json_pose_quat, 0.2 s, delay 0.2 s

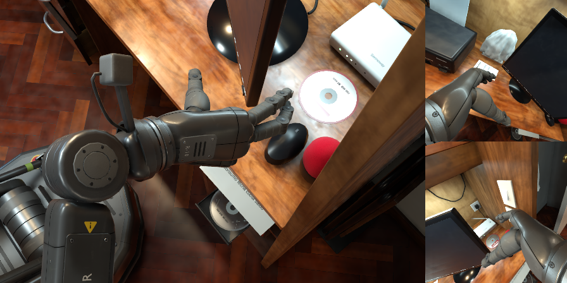R 462 -340 1128, 69 44 -57, 54 -84 1, 96, tips 15 -12 123, 24 105 124, 6 106 125, -10 40 66, -22 39 60. L 489 150 1038, 22 -82 -53, -87 -41 28, 96, tips 15 12 123, 21 -106 124, 4 -106 125, -13 -107 122, -28 -104 102. Camera 296 -531 1658, 17 28 -94, 78 -62 -4
{"right": {"position": [0.462, -0.340, 1.128], "rotation": [0.129, -0.849, -0.252, -0.447], "gripper": 0.096, "thumb": [0.015, -0.012, 0.123], "index": [0.024, 0.105, 0.124], "middle": [0.006, 0.106, 0.125], "ring": [-0.010, 0.040, 0.066], "little": [-0.022, 0.039, 0.060]}, "left": {"position": [0.489, 0.150, 1.038], "rotation": [0.353, 0.773, -0.411, 0.330], "gripper": 0.096, "thumb": [0.015, 0.012, 0.123], "index": [0.021, -0.106, 0.124], "middle": [0.004, -0.106, 0.125], "ring": [-0.013, -0.107, 0.122], "little": [-0.028, -0.104, 0.102]}}

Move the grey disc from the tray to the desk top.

{"right": {"position": [0.460, -0.358, 1.057], "rotation": [0.149, -0.853, -0.280, -0.414], "middle": [0.005, 0.106, 0.125], "little": [-0.021, 0.039, 0.060]}, "left": {"position": [0.489, 0.150, 1.039]}}
